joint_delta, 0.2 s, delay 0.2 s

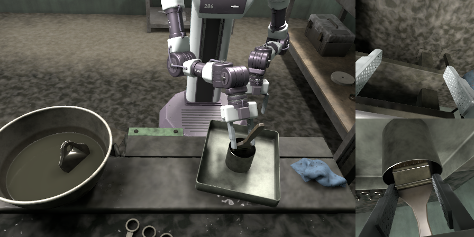R joints 28 -6 -37 89 17 -78 7, 629 39 662, 62 15 -77, -25 97 0, 54. L joints -15 19 -29 129 7 -95 27, 315 153 541, 26 0 -97, 0 100 0, 104. Torso joints 537. Camera 1226 -204 1348, -73 3 -69, 1 100 3

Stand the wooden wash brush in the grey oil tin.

R491499504488496520500486
